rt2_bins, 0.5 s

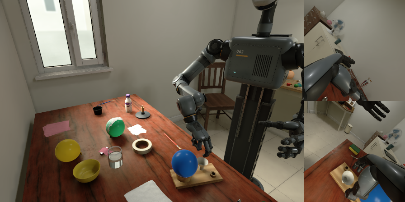R 501 -33 122, -4 0 -100, 28 96 -1, 64, tips 17 6 123, 27 87 125, 6 87 124, -13 41 67. L 508 213 327, 69 -72 0, -72 -69 5, 96, tips 17 13 122, 29 -106 124, 6 -107 125, -18 -107 121. Base. Camera 1113 277 648, -64 -66 -40, -72 70 -1

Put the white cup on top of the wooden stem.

0 130 144 109 127 125 145 83 128 128 128 128 128 128 128 128 128 128 128 128 128 128 128 128 128 128 0 128 128 128 128 128 128 128 128 128 128 128 128 128 128 128
